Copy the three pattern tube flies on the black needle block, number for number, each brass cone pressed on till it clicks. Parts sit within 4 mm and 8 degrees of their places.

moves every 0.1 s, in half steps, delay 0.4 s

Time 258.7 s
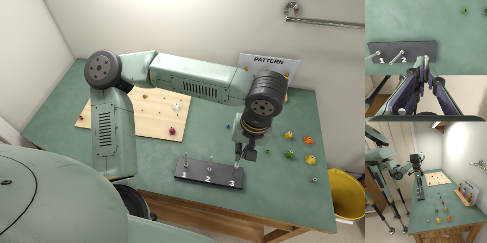C555 R540643323500600500598500478005e456594353

R500500500
hold
R500504500
R500522500
R500542500
R500550500
R500550500
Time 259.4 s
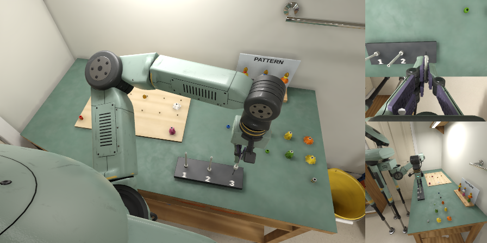C555 R540645323500600500598500478005e456595353

R500540500
R500526500
R500514500
R500508500
hold
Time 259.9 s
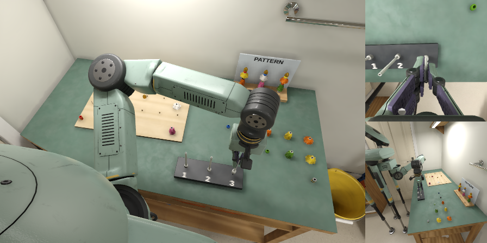C555 R540655323500600500598500478005e456599355

hold
R500504500500500500517
hold
hold
hold
hold
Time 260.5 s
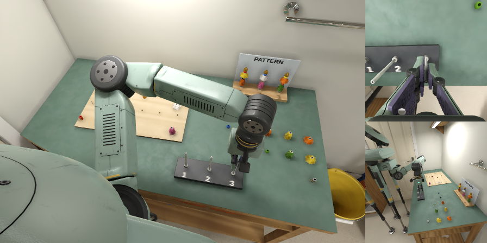C555 R540659323500600500598500478005e456600355

hold
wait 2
R500486500
R500472500
R500452500
R502440501
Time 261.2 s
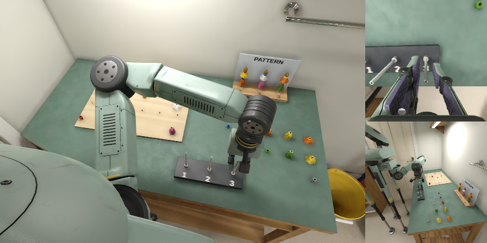C555 R540659323500600500598500478023e456601355

R511434511
R526440526500500500511
R546468548
R561502564
R567526573
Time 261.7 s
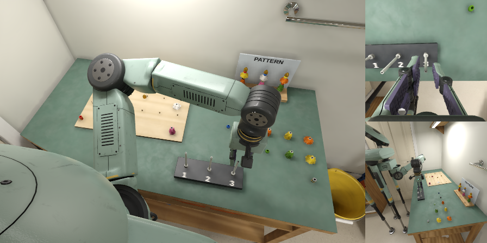C555 R540650323500600500598500478023e456597354

R569540572
R566548569
R566554569
R564556568
R563556566
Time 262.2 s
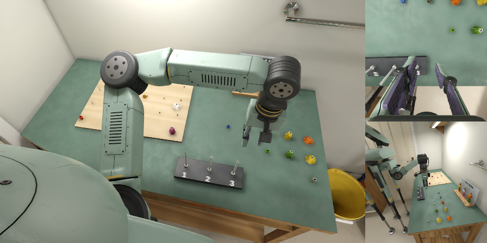C555 R553644337500600500598500478034e465597355

R561556564
R555556558
R540548541
R525538524
R511520511
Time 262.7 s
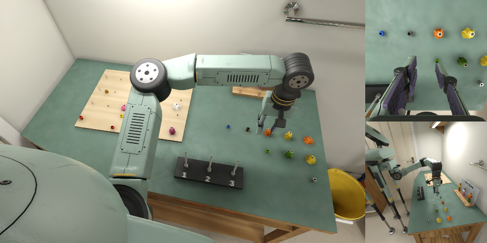C555 R568656353500600499598500478034e480605357

hold
hold
hold
hold
R500524500
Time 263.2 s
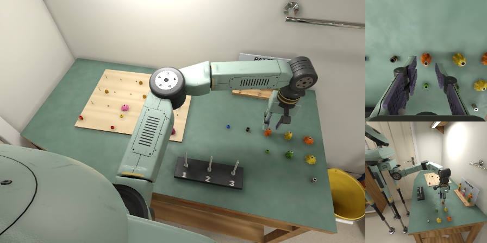C555 R579668365500600500598500478034e489612357

R500546500
R500544500
R500526500
R499514498
R500508500
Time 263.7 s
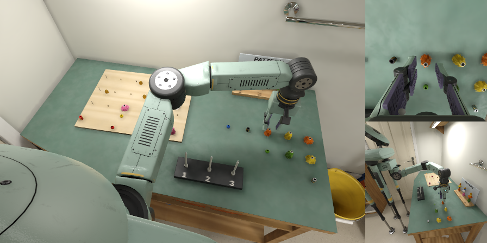C555 R579670365500600500598500478034e489613357

hold
hold
R500500500500500500466
hold
hold
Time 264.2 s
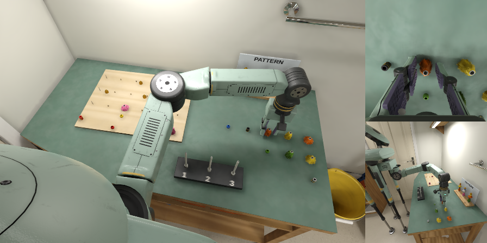C555 R579677364500600500597500478034e489616358

hold
hold
hold
hold
hold
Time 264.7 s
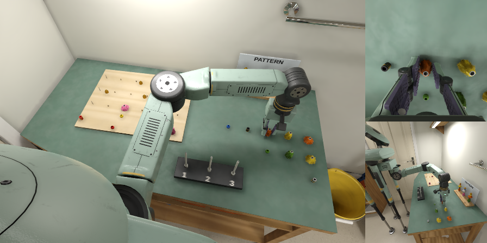C555 R579677365500600500598500478022e489616358

hold
hold
R500488500
R498474499
R481452491
R460436482
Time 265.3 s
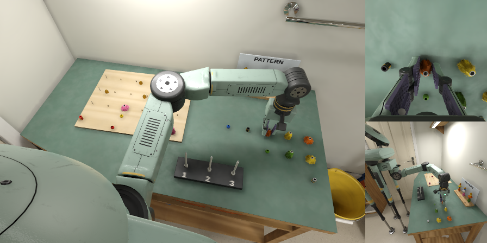C555 R579677365500600500598500478022e489616358

R437432475
R423438467
R413448461
R409454460
R406456459e414468488
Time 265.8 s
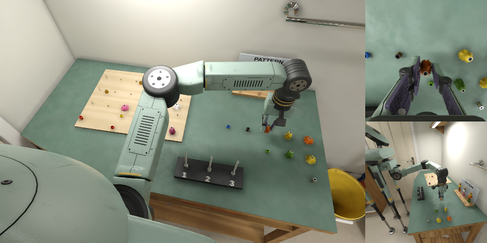C555 R574666362501600501598499478022e485611358

R406458457
R406462457
R406464459
R406464459
R404464458
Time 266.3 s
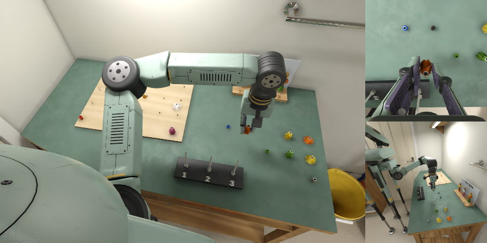C555 R550652351501600501597499478022e462602357

R406466459
R404466460
R406470459
R413476461
R432488469
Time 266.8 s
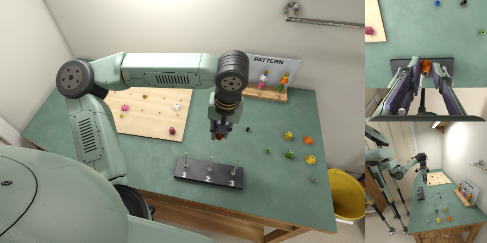C555 R527643341501600501597499478022e438598350

R455498479
R479502491
R493502498
hold
hold
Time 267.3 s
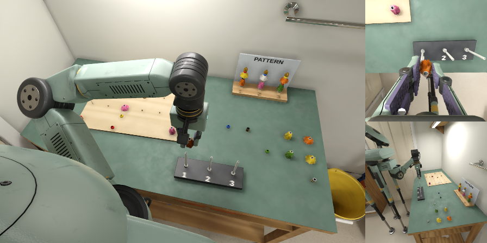C555 R503636330501600501598499478022e417601340

R500518500
R500536500e494512500
R500540500
R500534500
R499526498
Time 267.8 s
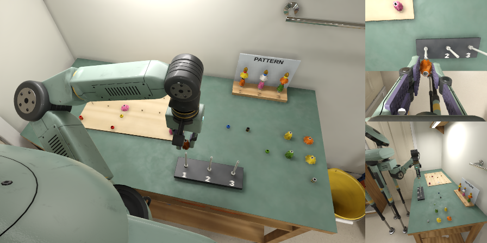C555 R501637330500600500598500478022e415602338

R500518500
R500512500
R500512500
hold
hold
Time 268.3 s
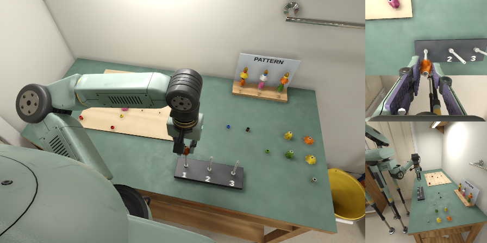C555 R501646330500600500598500478022e413606339

hold
R500534500
R500568500
R500580500
R500574500500500500500
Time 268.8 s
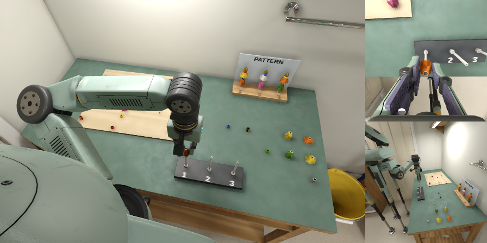C555 R501648330500600500598500478022e413607339

R500556500
R500538500
R500522500e498504499
R500512500
R500506500
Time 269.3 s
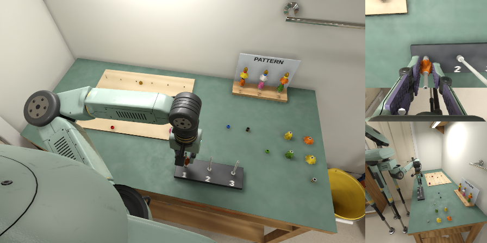C555 R501665330500600500597500478022e412615340

hold
hold
R500502500500500500515
R500502500500500500514
hold
hold
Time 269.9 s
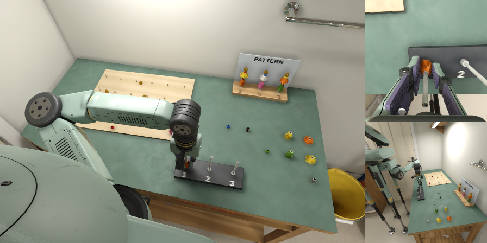C555 R501670330500600500598500478022e412617341

hold
hold
hold
hold
R500486500
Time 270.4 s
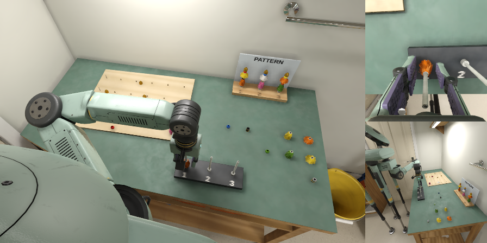C555 R501670330500600500598500478036e412617341

R500468500
R499444498
R499428498
R500420500
R502420501
R513418509
R528424519500500500486
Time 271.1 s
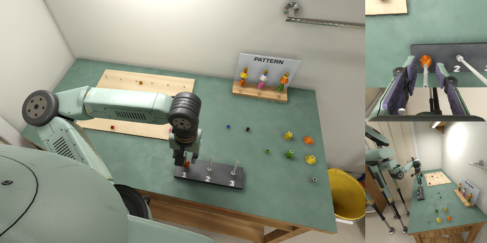C555 R501661329500600500598500478036e412614340

R555452537
R580486551e576468535
R590516559
R592534558500500500500
R590548557
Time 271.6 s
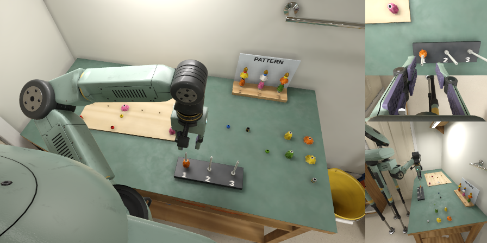C555 R505640332501600501598499478033e416604340

R587554555
R585556554
R583558554
R585562556
R582560552
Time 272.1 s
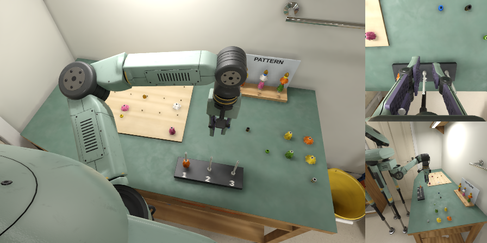C555 R529647348499600499598500478022e438601351

R578560551
R575562548
R555554535
R532540520
R516524512
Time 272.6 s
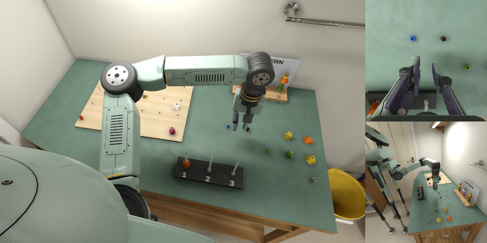C555 R548661360499600499598500478022e459608358

hold
hold
hold
R500518500
R500532500
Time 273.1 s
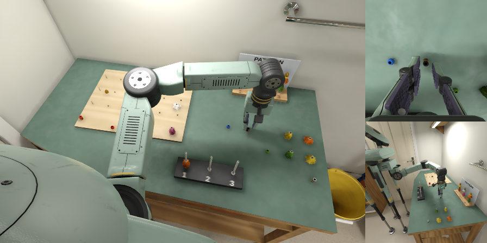C555 R561673369500600500598500478022e471614360

R500532500
R500518500
R500510500
R500506500
hold
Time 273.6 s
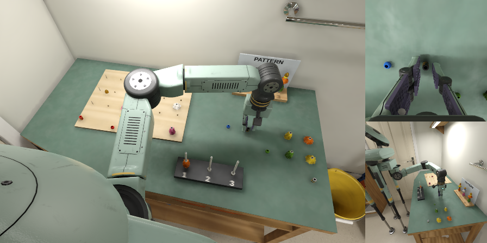C555 R561676369500600500598500478022e471616360

hold
R500500500500500500478
hold
hold
hold
hold
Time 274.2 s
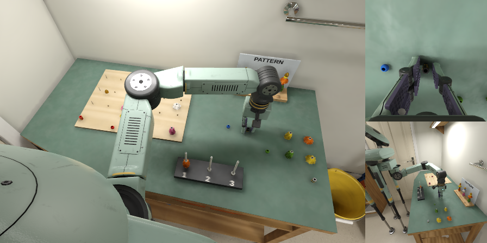C555 R561679369500600500598500478022e471617360

hold
hold
hold
hold
hold
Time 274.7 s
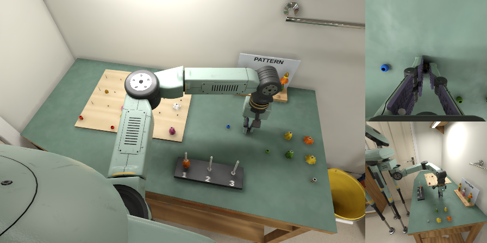C555 R561679369500600500598500478010e471617360

R500488500
R497474497
R480458487
R460446474
R441444464
R430446455
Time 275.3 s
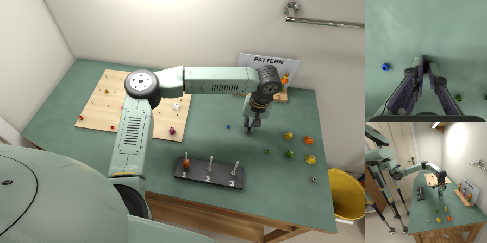C555 R561677369500600500598500478010e471617360

R422450449
R420454449
R418456448
R419458447
R417458446
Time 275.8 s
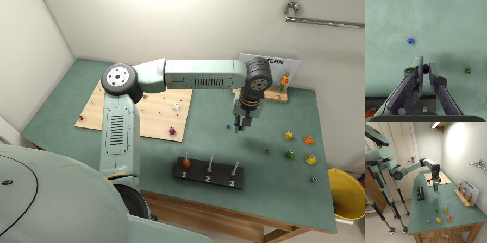C555 R549665361501600501598499478010e458609358

R418460448
R418462448
R418462448
R419466447
R425472452
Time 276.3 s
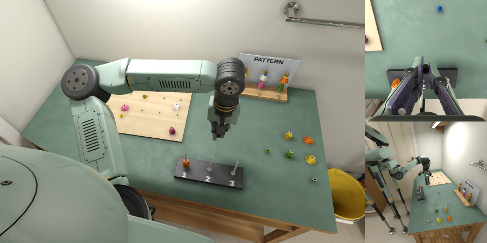C555 R525652345501600501598499478010e438603352

R441486464
R463498477
R482502488
hold
hold
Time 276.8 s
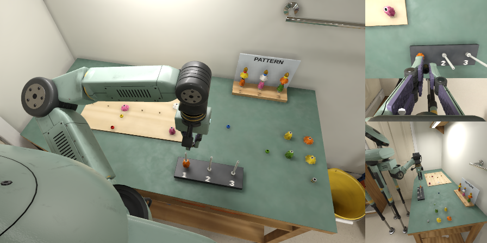C555 R504643332501600501598499478010e418603341

hold
R500510500
R499520498
R499522498
R500518500e495502497
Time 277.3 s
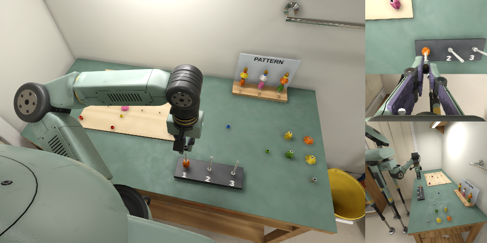C555 R501643330500600500598500478010e414604338

R500512500
R500508500
R500510500
R500510500
R500508500
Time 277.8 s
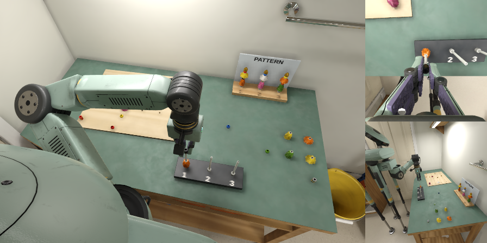C555 R501648330500600500598500478010e413606338

hold
R500500500
hold
hold
hold
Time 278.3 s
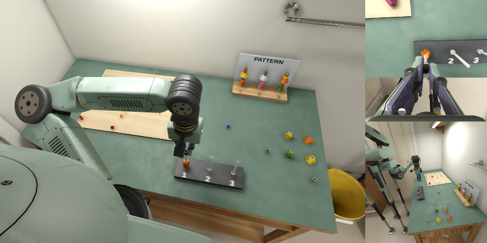C555 R501650330500600500598500478010e413606338

R500534500
R500564500
R500562500
R500540500
R500522500
R500512500
hold
